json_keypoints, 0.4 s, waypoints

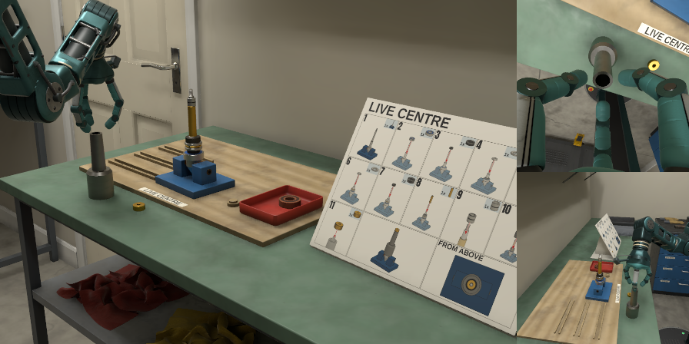R 477 195 173, 0 0 -100, -31 -95 0, 42, tips 0 -29 152, 25 15 153, -25 14 152. Camera -484 -966 552, 76 56 -32, 59 -80 -1
{"arm": {"points": [476.5, 194.7, 292.5, 486.1, 224.2, 172.6, 467.2, 165.6, 172.5], "thumb": [0.0, -29.1, 152.3], "index": [25.3, 14.6, 152.6], "middle": [-25.1, 14.5, 152.4]}}

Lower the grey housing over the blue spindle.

{"arm": {"points": [476.6, 193.7, 252.9, 486.3, 223.8, 133.1, 467.2, 164.8, 132.8], "thumb": [0.0, -28.8, 152.2], "index": [25.8, 15.1, 152.5], "middle": [-25.0, 14.7, 152.3]}}
